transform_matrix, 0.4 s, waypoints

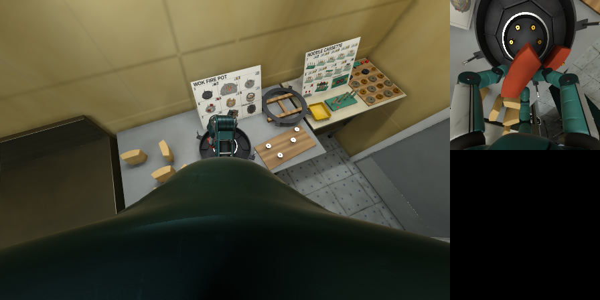R 462 22 212, 0 0 -100, -93 -36 0, 40, tips 0 -40 151, 19 11 149, -20 11 149. Base. Camera 90 -1 912, 41 -1 -91, -2 -100 0
matrix: 0.359 -0.933 -0.004 0.462 -0.933 -0.359 -0.002 0.022 0.001 0.004 -1.000 0.212; gripper: 0.040; thumb: 0.000 -0.040 0.151; index: 0.019 0.011 0.149; middle: -0.020 0.011 0.149
base: 0.000 0.000 0.000

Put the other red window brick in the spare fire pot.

matrix: 0.359 -0.933 -0.002 0.467 -0.933 -0.359 -0.002 0.023 0.001 0.002 -1.000 0.210; gripper: 0.025; thumb: 0.000 -0.004 0.135; index: 0.015 -0.009 0.143; middle: -0.016 -0.009 0.143
base: 0.000 0.000 -0.001
